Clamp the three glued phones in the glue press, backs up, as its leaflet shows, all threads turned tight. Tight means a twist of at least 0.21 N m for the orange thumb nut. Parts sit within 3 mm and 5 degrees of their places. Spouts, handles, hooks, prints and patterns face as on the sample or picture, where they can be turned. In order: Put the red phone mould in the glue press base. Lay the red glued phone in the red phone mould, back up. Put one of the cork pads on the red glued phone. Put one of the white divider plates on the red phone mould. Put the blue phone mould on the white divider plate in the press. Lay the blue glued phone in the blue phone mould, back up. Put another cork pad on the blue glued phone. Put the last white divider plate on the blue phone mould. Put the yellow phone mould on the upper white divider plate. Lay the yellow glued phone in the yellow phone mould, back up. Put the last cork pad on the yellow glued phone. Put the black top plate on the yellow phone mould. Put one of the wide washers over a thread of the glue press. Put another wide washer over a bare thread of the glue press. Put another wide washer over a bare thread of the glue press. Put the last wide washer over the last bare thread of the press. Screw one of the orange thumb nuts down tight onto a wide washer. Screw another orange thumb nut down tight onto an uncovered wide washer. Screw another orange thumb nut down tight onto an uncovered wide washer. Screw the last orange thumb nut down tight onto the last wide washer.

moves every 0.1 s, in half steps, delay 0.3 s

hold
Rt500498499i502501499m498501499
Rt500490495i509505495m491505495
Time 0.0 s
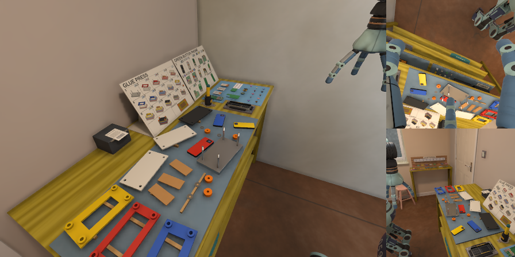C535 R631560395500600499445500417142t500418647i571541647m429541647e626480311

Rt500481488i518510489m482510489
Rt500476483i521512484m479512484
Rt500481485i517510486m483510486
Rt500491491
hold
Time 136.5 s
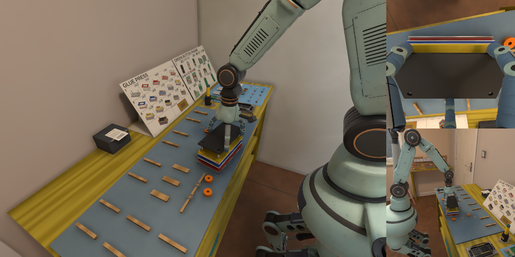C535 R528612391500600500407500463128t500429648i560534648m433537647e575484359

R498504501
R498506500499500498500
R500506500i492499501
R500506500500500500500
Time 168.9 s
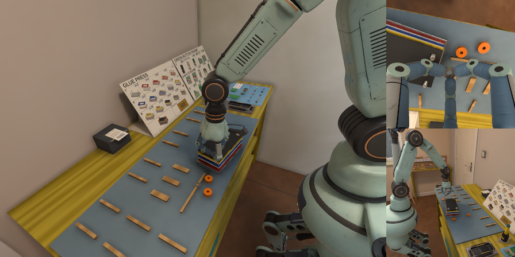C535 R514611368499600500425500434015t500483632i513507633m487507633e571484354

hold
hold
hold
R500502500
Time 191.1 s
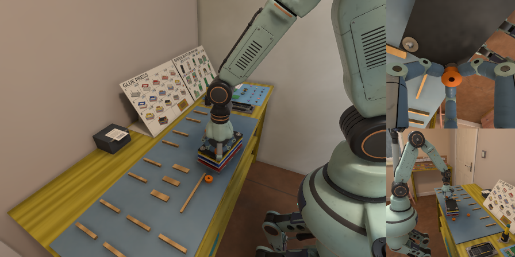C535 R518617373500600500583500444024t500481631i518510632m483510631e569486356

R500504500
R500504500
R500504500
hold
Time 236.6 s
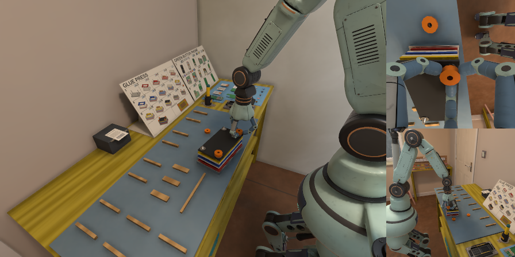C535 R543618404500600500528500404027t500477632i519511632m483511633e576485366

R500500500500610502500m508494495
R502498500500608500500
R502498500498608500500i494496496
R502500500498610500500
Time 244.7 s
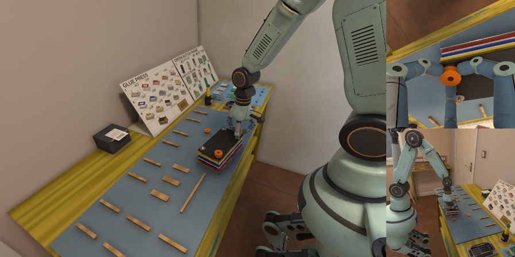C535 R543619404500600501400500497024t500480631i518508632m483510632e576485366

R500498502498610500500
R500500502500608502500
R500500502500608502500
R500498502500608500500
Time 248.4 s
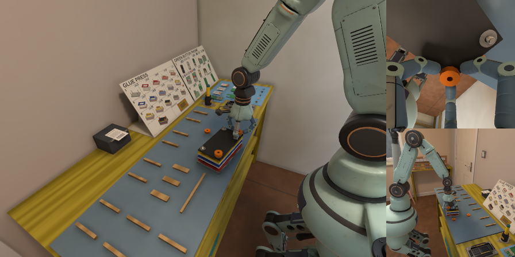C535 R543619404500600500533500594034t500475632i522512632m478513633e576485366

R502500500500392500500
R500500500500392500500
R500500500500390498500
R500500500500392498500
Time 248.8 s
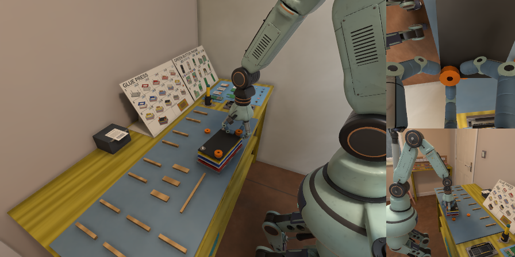C535 R543619404500600500454500589034t500475632i522512632m478513633e576485366

R500500500500392500500
R500500500500392500500
R500500500502390500500
R500500500502392500500
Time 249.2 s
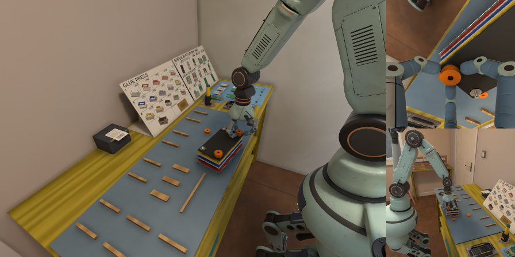C535 R543619404500600500404500527034t500475632i522512632m478513633e576485366

R500500500500390500500
R500500500500390498500
R500500500502392499500
R500500500502392500500
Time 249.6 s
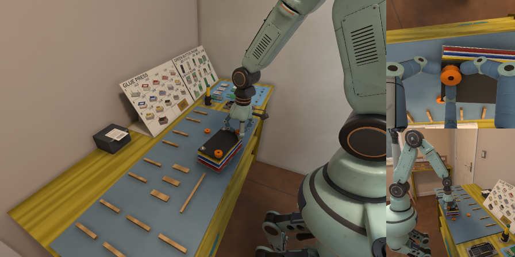C535 R543619404500600500415500448034t500475632i522512632m478513633e576485366

R500500500500392500500
R500500500500392500500
R500500500500400500500
R500500500500438500500
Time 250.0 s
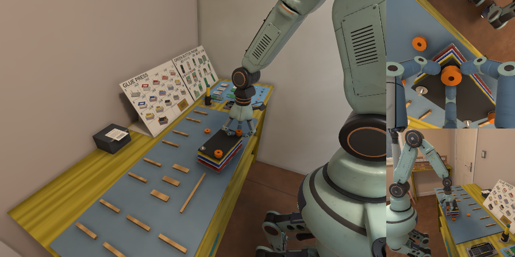C535 R543619404500600500480500402034t500475632i522512632m478513633e576485366

R500500500500476500500
hold
hold
R500500500502504500500t500506500i496498500m504497500
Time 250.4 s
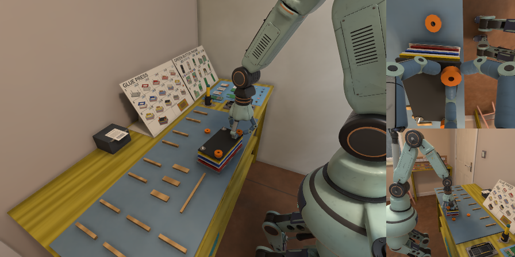C535 R543619404500600499546500411034t500475632i522512632m478513633e576485366

R500500500500508500500
R500500500500520500500i496498500m504497500
R500500500500536500500t500500501i496498500m505498500
R500500500500562500500t500502498i495497497m505497497
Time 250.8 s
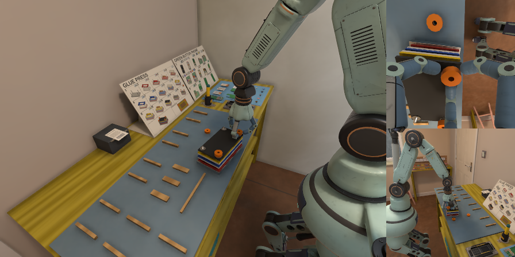C535 R543619404500600500546500411033t500476632i521512632m479512633e576485366

R500500500500586500500t500509493i485492489m514491489
R500500500500596500500t500515490i479489483m520488483
R500500500498600500500t500516490i478489482m521487482
R500498500498600501500t500516489i476488480m522487480
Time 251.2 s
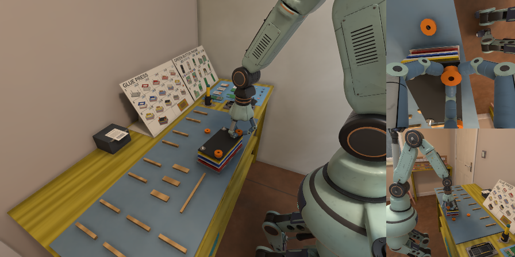C535 R543619404500600500520500402025t500479633i518510633m482511633e576485366

R500498500500600502500t500517488i475487479m523488480
R500498500500600500500
R500498500500598500500t500516489
R498498500500600500500
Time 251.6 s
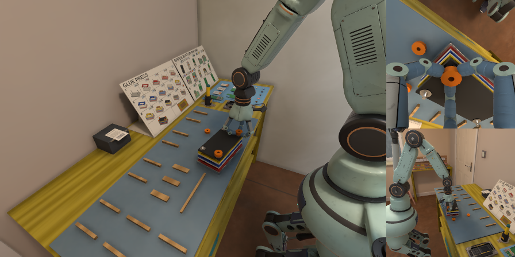C535 R543619404500600500449500414022t500481631i517509631m484508631e575485366

R498498500500598500500
R498498500498600501500t500515490i478488482m521489483
R498498500500598502500t500516489i475487479m523488480
R498498500500588500500
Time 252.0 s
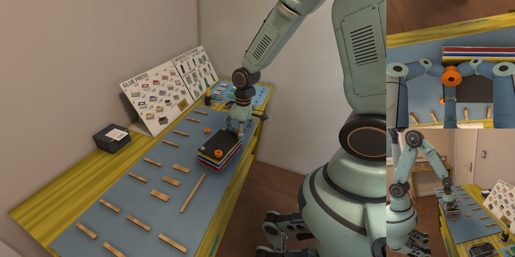C535 R543619404500600500404500472021t500482631i517509631m484508631e575485366

R498498500500576500500
R498498501500564500500
R496498501500556500500
R496498501500552500500
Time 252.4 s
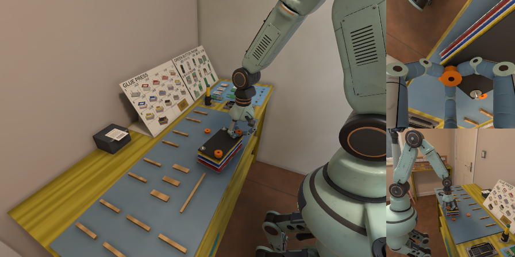C535 R543619404500600500409500541021t500481631i518508631m484509631e575485366

R498498501500548502500
R498498501500546502500i474492480m520484481
R498498501500546500500
R498496501500548500500i473496480m518481481
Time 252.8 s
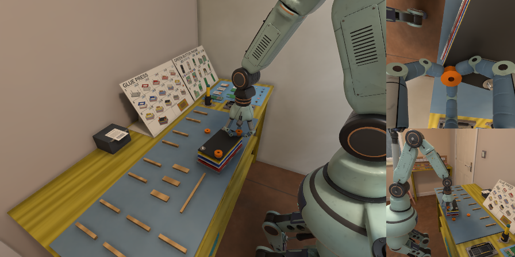C535 R543619404501600500435500576021t500481631i518505631m486511631e575486367

R498496501500548500500
R498498501500546500500
R498496501500544500500i473497481m518480481
R498496501500534500500
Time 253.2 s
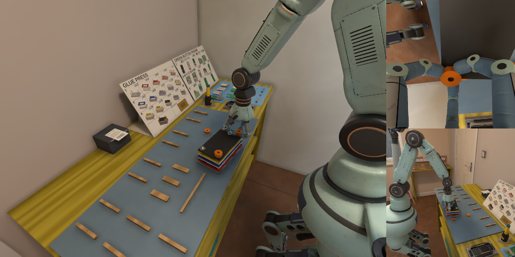C535 R543619404500600500465500594021t500482631i519503631m487513631e575486367

R498498501500524502500i472499481m517479481
R500498502500518502500
R500496502500516500500
R500496502500516500500i472499481m517478481
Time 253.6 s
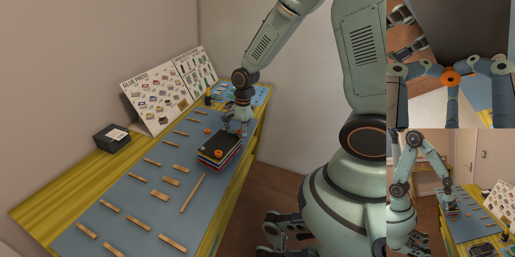C535 R543619404501600500496500600021t500482631i518503631m486512631e575486367

R500498502502516500500
R500498502502516500500i473500481m516478480
R500496502500516500500
R500500500500498500500
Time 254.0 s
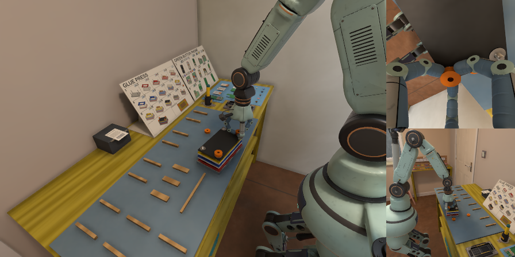C535 R543619404500600500508500600021t500481631i518504631m486512631e575486367

Ri473501481m517478480
hold
hold
hold
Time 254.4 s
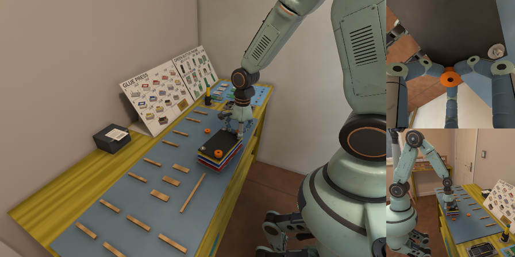C535 R543619404501600500512500599021t500482631i517505631m485511631e575486367

R502500500500516500500i473500481m518477479
R502500500500526500500i472500481m519476478
R502500500500518500500
hold
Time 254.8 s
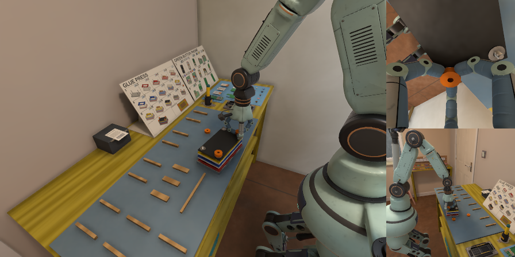C535 R543619404501600501511499599021t500482631i517505631m484511631e575486366

R502500500500504502500
hold
R502500500500504500500i472501480m518476478
hold
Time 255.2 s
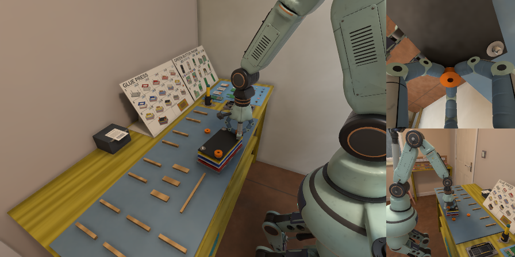C535 R543619404501600501521499598021t500482631i517505631m484511631e575486366

hold
R502500500500500500500t500513492i477499485m517482483
R502500500500496500500t500504497i492499496m506493496
R502500500500494502500t500499500i501500500m500500501
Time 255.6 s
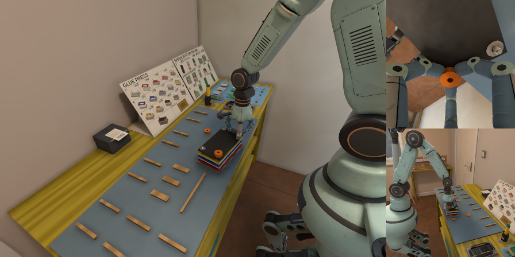C535 R543619404501600501521499598021t500482631i517506631m484510631e575486366

R502500500500494502500t500497500i502502500m498501500
R500500500500496500500t500496500i503503500m496502500
R500500500t500490502i508508500m491504500
Rt500491501i508509501m491504500
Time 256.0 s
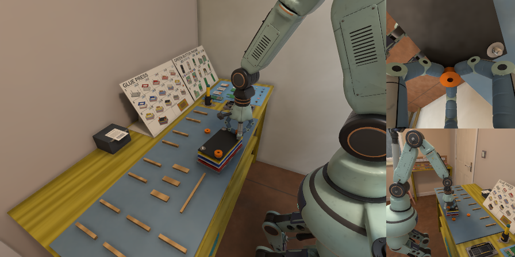C535 R543619404500600501517499599024t500480631i519505631m483512632e575485366

Rt500495501i505507501m494502500
R500496500i501503501
R500474500m500499501
R495452505500496500500
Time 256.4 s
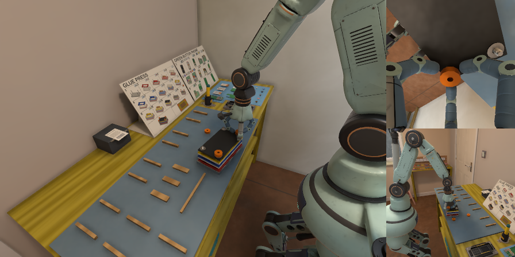C535 R543619404501600501516499599040t500471632i525511632m476515632e575486366

R473450527500472500500
R452462548500446500500
R443484559500424498500
R444502557500408498500
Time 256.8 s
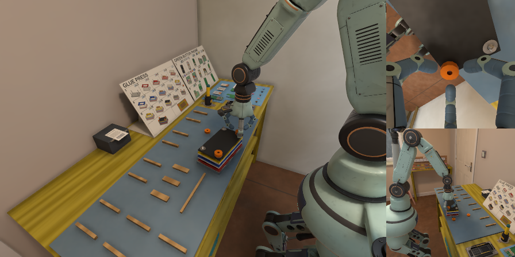C535 R542612405500600501512499599043t500470632i526514632m474515633e578484363

R449512550500404500500
R452514548500404500500
R454516547500402500500
R455522545500404500500
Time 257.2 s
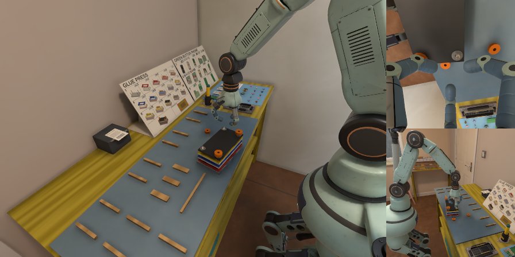C535 R532609416501600500462500593043t500470632i526514632m474515633e573487369

R454532547500404502500
R454540547501410502500
R462550540502432500500
R470556530502456500500
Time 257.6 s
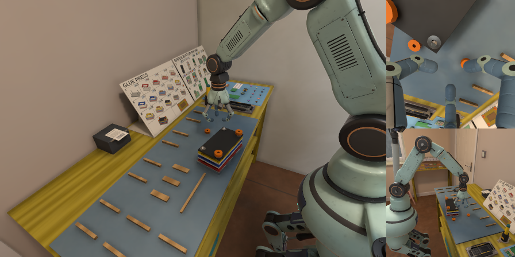C535 R521613426501600500410501544043t500470632i526514632m474515633e565495378

R484552517502478500500
R494542507
R498522500
hold
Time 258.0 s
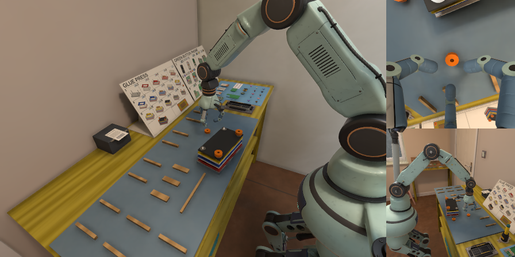C535 R513623435501600500400501493043t500470632i526514632m474515633e557505386

R500500500
hold
hold
R500512500
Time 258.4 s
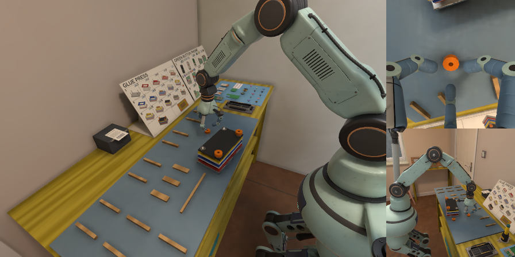C535 R512629436500600500401501490043t500470632i526514632m474515633e555508388

R500524500
R500532500
R500534500
R500528498
R500522498
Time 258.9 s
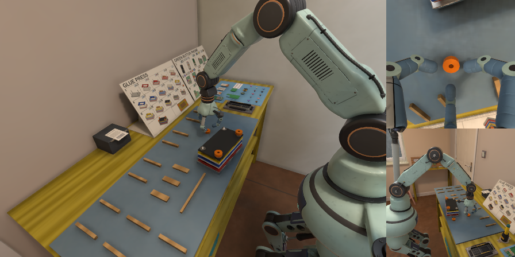C535 R512633436500600500400500490043t500470632i526514632m474515633e554511390

R500510500
hold
R500500500
hold
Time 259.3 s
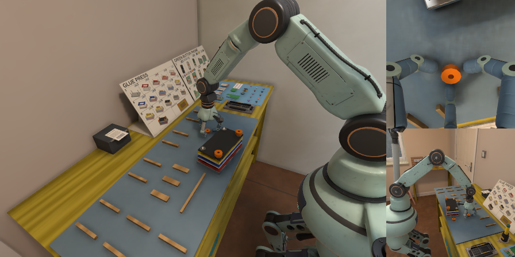C535 R512638436500600500400500490043t500470632i526514632m474515633e552513391

Rt500507500i495497500m506497500
Rt500513500i490494500m511494500
Ri490494500m511494499
Rt500499500i498499499m502499499
Rt500499498i497499497m503498497
Rt500502496i493497494m507496494
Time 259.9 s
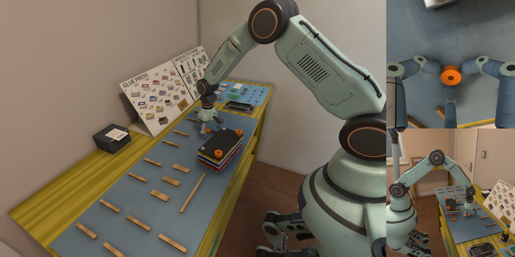C535 R512638436500600500400500490028t500479633i520511633m481511633e552513391

Rt500505497i492496495m508495495
Rt500505498i492496496m509496495
Rm508496496
hold
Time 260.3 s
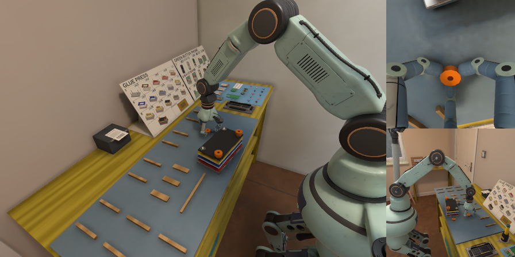C535 R512638436500600500400500490025t500479631i518510631m482510632e552513391

hold
R500482500t500505498
R500462498498498501500
R499442485500488502500
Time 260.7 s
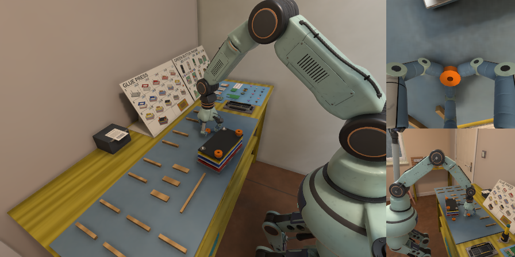C535 R512638436500600500400500490024t500480631i518510631m483509631e552513391

R497434469500474500500
R493436451500448498500
R489448440500424498500
R490464438500412500500
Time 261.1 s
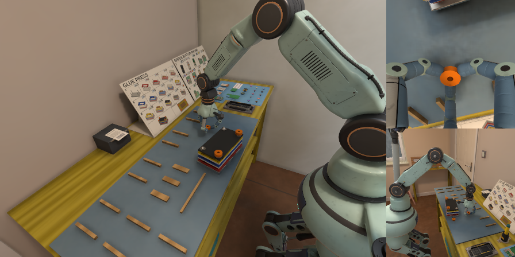C535 R512631435499600500401499486024t500480631i518510631m483509632e555509388

R491474440500410500500
R493478443500410498500
R492482445500410498500
R490484444498412500500
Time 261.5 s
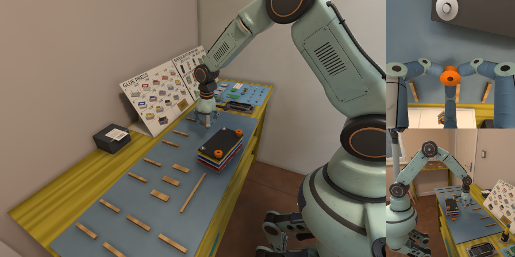C535 R510620423500600500420500440024t500480631i518510631m483509632e558500379

R490486444498412500500
R492486445500410500500
R493484443500410500500
R491486440500414500500
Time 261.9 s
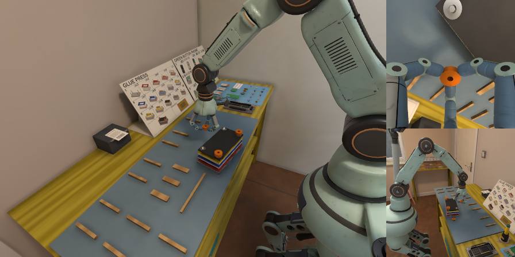C535 R508615411500600500475500403024t500480631i518510631m483509632e560495372

R489486440500420500500
R491488440500428500500
R492490445500442500500
R494498454500460500500
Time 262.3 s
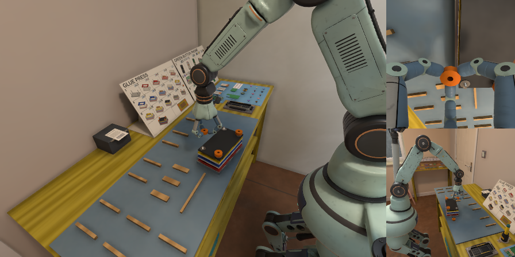C535 R506612396500600500548500412024t500480631i518510631m483509632e562491364

R496502466498476500500
R498504481498490500500
R499502494
hold
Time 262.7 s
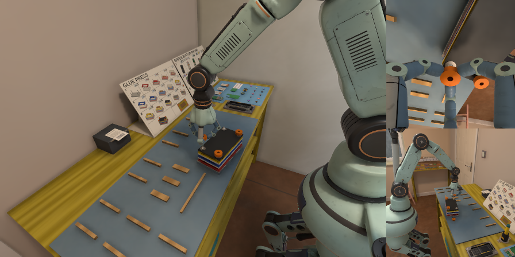C535 R505611386500600501576501435024t500480631i518510631m483509632e563489361

hold
hold
R500504502
R500508502
R500510502
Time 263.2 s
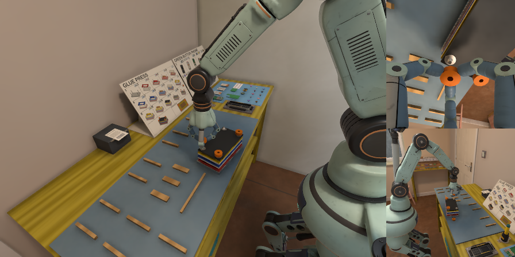C535 R504611384500600500579500439024t500480631i518510631m483509632e563489360

R500510502
R500508502
R500508502
R499510504
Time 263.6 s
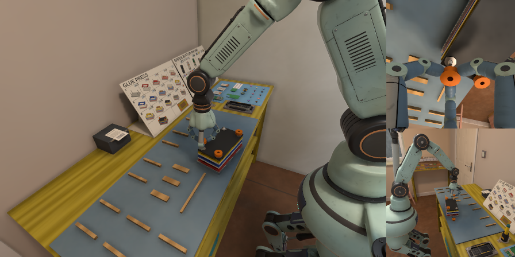C535 R504613384500600500579500439024t500480631i518510631m483509632e562490360

R499510504
R500510502i492497497m509497496
R500508500
R500506500
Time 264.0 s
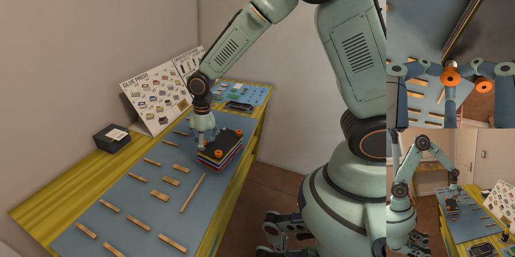C535 R504615385500600500579500439024t500480631i518510631m483509632e561491361

R500506500
R500506500
R500506500
hold
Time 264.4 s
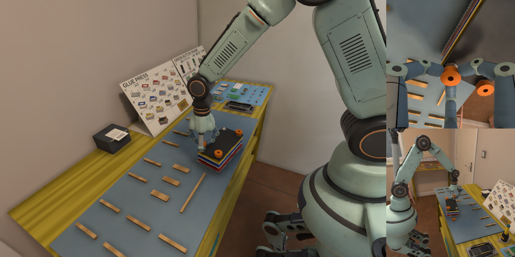C535 R504616385500600500579500439024t500480631i518510632m483510632e560492362

R502504500
R502504500
R500504500
R500502500
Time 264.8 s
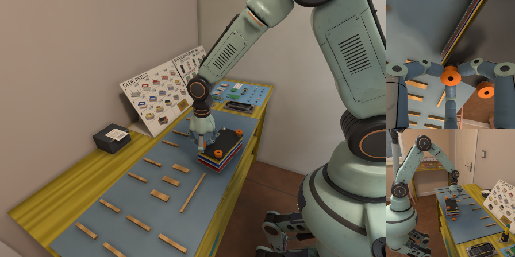C535 R504617385500600500579500439024t500480631i518510632m483510632e559492362

R500502500
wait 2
R500502500500516500500
R500502500500536500500
R500502500500566500500t500504498i492497495m509495494
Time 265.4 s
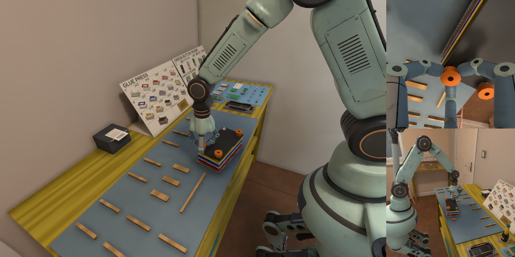C535 R504618385500600500579500439024t500480631i517510632m483510632e559492362

R500502500500592500500
R500502500500606500500
R500502500498608500500
R500502500498608500500
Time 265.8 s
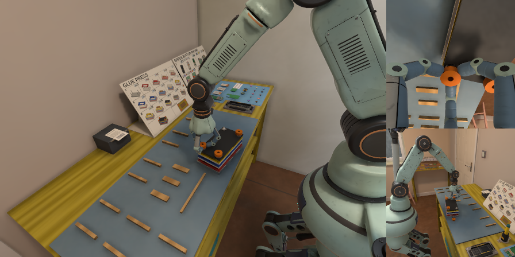C535 R504618385500600500552500415024t500480631i518510632m483510632e559492362

R500502500500608500500
R500502500500608500500
R500502500498608501500
R500502500498606501500
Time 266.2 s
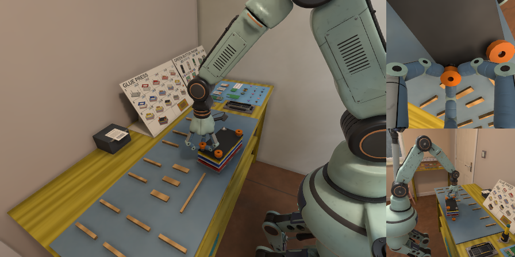C535 R504618385500600500464500407024t500481631i518510631m483510632e559492362

R500502500498606500500
R500502500498608500500
R500502500500608500500
R500502500500608500500
